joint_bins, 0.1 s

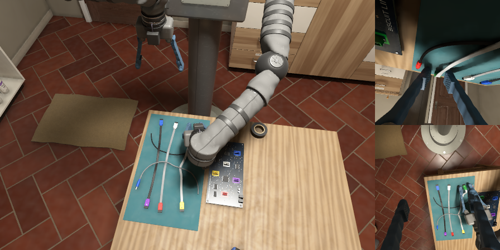R joints 102 38 -87 122 -115 115 -137, 400 -115 258, 0 0 -100, -6 100 0, 124. L joints 68 4 -86 42 161 -135 -78, 467 17 20, -73 -16 -67, 21 -98 0, 28. Camera 996 59 843, -54 -7 -84, -14 99 0

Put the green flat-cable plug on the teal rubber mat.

128 128 128 128 128 128 128 255 130 128 127 132 129 126 130 59
